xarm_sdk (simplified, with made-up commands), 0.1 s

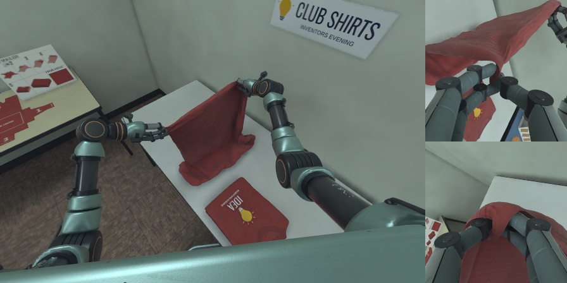R 818 -215 413, 83 25 -50, -18 -73 -66, 0, tips 0 -7 146, 12 2 147, -12 4 147. L 559 142 413, 38 -73 -57, 2 -61 79, 0, tips 0 2 145, 12 -7 147, -12 0 145. Base. Head -6 54. Camera 128 -7 929, 58 -6 -82, -10 -100 0
right.set_servo_cartesian([818.0, -215.5, 412.6, -127.0, -33.8, -50.6])
right.set_gripper_position(0)
right.move_thumb(0.0, -6.8, 145.6)
right.move_index(11.5, 2.3, 147.4)
right.move_middle(-11.5, 3.8, 146.7)
left.set_servo_cartesian([558.8, 142.0, 413.4, 125.6, -12.5, 18.9])
left.set_gripper_position(0)
left.move_thumb(0.0, 2.5, 145.2)
left.move_index(11.5, -6.9, 147.1)
left.move_middle(-11.5, -0.2, 144.7)
base.move(0.0, 0.0, 0.0)
head.move(-5.7, 54.4)

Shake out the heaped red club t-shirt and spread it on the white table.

right.set_servo_cartesian([819.2, -215.3, 411.2, -127.1, -33.8, -51.0])
right.move_thumb(0.0, 23.8, 124.9)
right.move_index(11.5, -23.3, 131.9)
right.move_middle(-11.5, -21.6, 131.6)
left.set_servo_cartesian([559.5, 143.6, 411.6, 125.9, -12.2, 19.5])
left.move_thumb(0.0, -27.8, 123.8)
left.move_index(11.5, 19.1, 132.3)
left.move_middle(-11.5, 19.1, 132.4)
base.move(0.0, -0.1, 0.0)
